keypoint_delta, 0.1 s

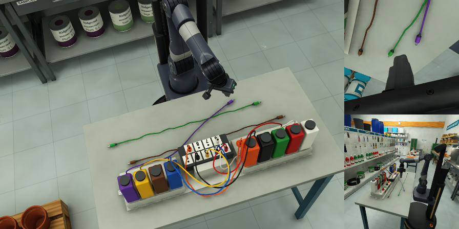R 122 1254 913, 30 94 16, -86 20 46, 0. Base. Camera 1443, -8 83 54, 100 10 0

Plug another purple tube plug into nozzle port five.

R497506501522494492481503516 B500500500
